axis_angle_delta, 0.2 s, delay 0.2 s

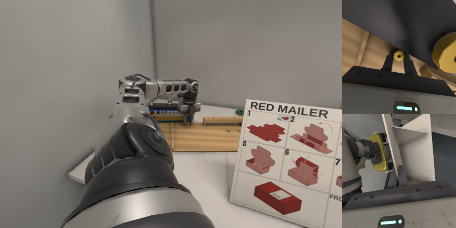R 242 -111 174, -46 35 -81, 87 0 -49, 3. L 323 631 23, 0 0 -100, 100 3 0, 27. Base. Head 74 29. Camera 66 87 405, 25 84 -48, 96 -28 0

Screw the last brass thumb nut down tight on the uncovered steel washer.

right position: 0.0 0.0 0.1; rotation: 0.03 1.00 -0.01 0.4; gripper: 0.0
left position: -1.3 1.0 7.4; rotation: 0.05 -0.11 0.99 1.5; gripper: 0.0
base: 0.0 0.0 0.0
